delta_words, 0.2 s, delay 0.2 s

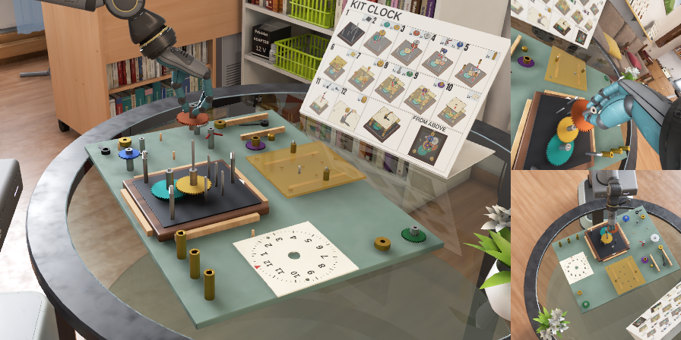R -97 462 1041, 0 100 0, 99 0 -14, 5, tips 13 29 104, 20 48 105, 5 47 105. Base. Camera 649, 1 49 87, 100 -3 0

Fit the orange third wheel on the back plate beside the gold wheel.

R right 26 down 36 near 62 tipaway 0 close 5t499509497i499494498m500495498
